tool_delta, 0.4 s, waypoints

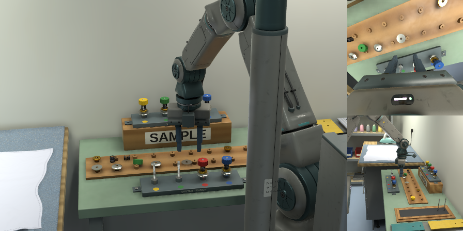R 32 707 1415, 0 100 0, 100 0 -8, 42. Base. Camera 791, -1 40 92, 100 2 0

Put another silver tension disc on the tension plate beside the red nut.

R518404532501501474500 B500500500
